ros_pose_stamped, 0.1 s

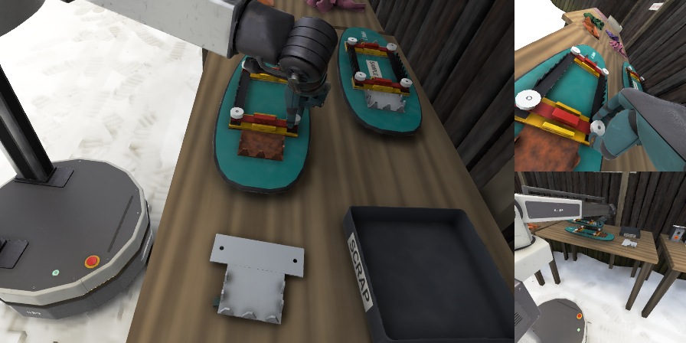R 763 -108 920, 2 -1 -100, 25 97 0, 19, tips 16 30 121, 24 63 123, 6 65 123, -8 28 65, -16 31 56. Base. Camera 684 -661 1338, 3 68 -73, 99 7 10
pose: {position: {x: 0.7632, y: -0.1081, z: 0.9204}, orientation: {x: 0.127, y: 0.992, z: -0.003, w: 0.009}}
gripper: {position: 0.0190}
thumb: {thumb_x: 0.0158, thumb_y: 0.0299, thumb_z: 0.1213}
index: {index_x: 0.0241, index_y: 0.0629, index_z: 0.1227}
middle: {middle_x: 0.0059, middle_y: 0.0651, middle_z: 0.1226}
ring: {ring_x: -0.0079, ring_y: 0.0282, ring_z: 0.0651}
little: {little_x: -0.0164, little_y: 0.0308, little_z: 0.0565}
base: {forward: 0.0000, left: 0.0000, turn_left: 0.000}

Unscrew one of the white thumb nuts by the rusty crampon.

pose: {position: {x: 0.7633, y: -0.1083, z: 0.9208}, orientation: {x: -0.117, y: 0.993, z: -0.001, w: 0.003}}
gripper: {position: 0.0042}
thumb: {thumb_x: 0.0163, thumb_y: 0.0423, thumb_z: 0.1170}
index: {index_x: 0.0230, index_y: 0.0564, index_z: 0.1211}
middle: {middle_x: 0.0058, middle_y: 0.0576, middle_z: 0.1199}
ring: {ring_x: -0.0081, ring_y: 0.0283, ring_z: 0.0635}
little: {little_x: -0.0160, little_y: 0.0308, little_z: 0.0572}
base: {forward: 0.0000, left: 0.0000, turn_left: -0.001}
